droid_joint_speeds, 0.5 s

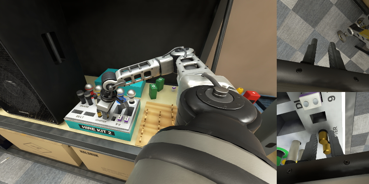R joints 85 74 -100 118 -106 65 29, 414 -298 931, 24 8 -97, -32 95 0, 26. L joints 93 115 -82 127 -77 86 -30, 263 421 1051, 19 -18 -97, -69 -73 0, 26. Torso joints 454. Base. Head -58 37. Camera 86 -74 1342, 42 -68 -60, -85 -53 0

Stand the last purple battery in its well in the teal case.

[0.17, 0.10, 0.16, 0.12, 0.15, 0.28, 0.01, 0.65, 0.00, 0.00, 0.00, 0.00, 0.00, 0.00, 0.00, 0.77, 0.000, 0.000, 0.000, 0.000, 0.00, 0.00]
